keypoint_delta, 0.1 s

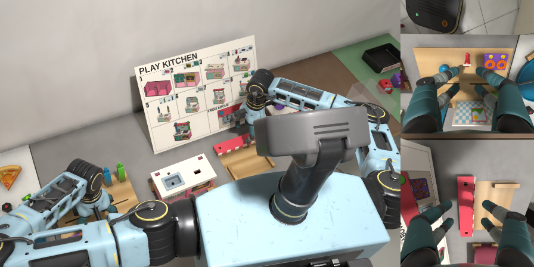R 233 1034 797, 0 100 0, 44 0 -90, 51, tips 19 -34 131, 19 34 131, -19 34 131, -19 -34 131. L -209 1032 472, 0 100 0, -90 0 -44, 28, tips 19 22 131, 19 -22 131, -19 -22 131, -19 22 131. Base. Camera 1109, 6 80 60, 100 -7 0

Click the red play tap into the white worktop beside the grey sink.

R500500500498500504502500496t500500500i500500500m500500500r500499500 L500507499503500503495499499t500500500i500500500m500500500r500500500 B500500500
